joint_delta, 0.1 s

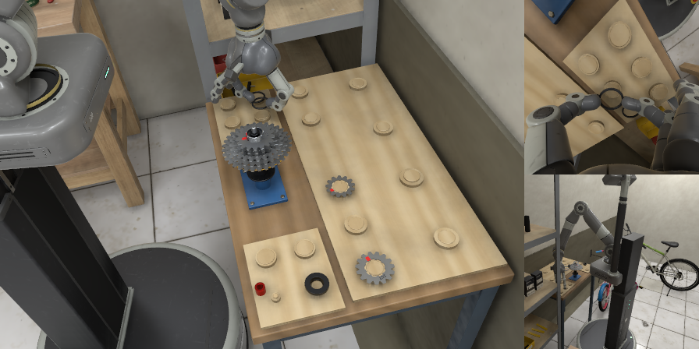R joints -17 39 16 124 -35 25 -98, 428 225 855, 0 0 -100, -85 53 0, 33, tips 0 -30 158, 30 108 169, 0 26 160, -30 109 169. Torso joints 822. Base. Camera 507 -669 1567, -8 68 -73, 99 0 -11

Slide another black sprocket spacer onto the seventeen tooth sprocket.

R535461512521521518498485t500502499i500500500m500496499r500500500 B500500500
